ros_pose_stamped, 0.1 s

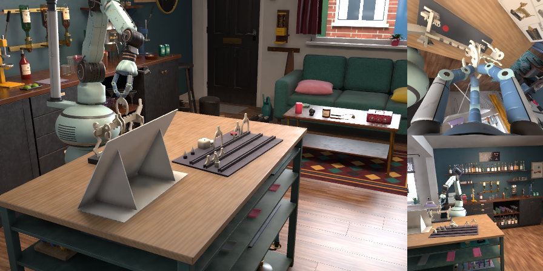R -274 -403 265, -39 0 -92, -92 -2 39, 9, tips 0 -10 146, 12 6 146, -13 7 146. Base. Camera -1714 -1543 683, 84 43 -32, 46 -89 0
pose: {position: {x: -0.2735, y: -0.4032, z: 0.2654}, orientation: {x: 0.699, y: -0.687, z: -0.140, w: 0.138}}
gripper: {position: 0.0090}
thumb: {thumb_x: 0.0000, thumb_y: -0.0097, thumb_z: 0.1463}
index: {index_x: 0.0120, index_y: 0.0062, index_z: 0.1462}
middle: {middle_x: -0.0126, middle_y: 0.0066, middle_z: 0.1460}
base: {forward: 0.0000, left: 0.0000, turn_left: 0.000}

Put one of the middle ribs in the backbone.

pose: {position: {x: -0.2735, y: -0.4031, z: 0.2594}, orientation: {x: 0.699, y: -0.688, z: -0.142, w: 0.135}}
gripper: {position: 0.0000}
thumb: {thumb_x: 0.0000, thumb_y: -0.0094, thumb_z: 0.1471}
index: {index_x: 0.0043, index_y: 0.0054, index_z: 0.1429}
middle: {middle_x: -0.0050, middle_y: 0.0054, middle_z: 0.1430}
base: {forward: 0.0002, left: 0.0000, turn_left: 0.000}
